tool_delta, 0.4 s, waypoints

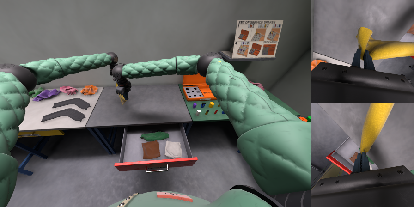R -216 520 585, 0 100 0, 41 0 91, 1. L -325 515 793, 0 100 0, 28 0 -96, 11. Base. Head -5 44. Camera 1578, 0 70 71, 100 0 0

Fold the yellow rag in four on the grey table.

R497501538500500500499 L503500537501500499496 B500500500 E499500
